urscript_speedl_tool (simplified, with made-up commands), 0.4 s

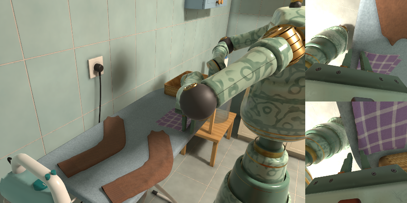R 297 519 1010, 0 100 1, -84 0 55, 24. L 159 521 804, 1 100 2, -84 -1 54, 24. Base. Camera 1416, 1 44 90, 100 -3 0

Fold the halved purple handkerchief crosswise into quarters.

right: speedl(in_tool([0.010, -0.007, -0.090, -0.02, 0.00, 0.52]), a=5)
right: rq_move(200)
left: speedl(in_tool([-0.015, 0.040, -0.116, 0.00, 0.01, 0.52]), a=5)
left: rq_move(199)
set_base([0.000, 0.000, 0.000])
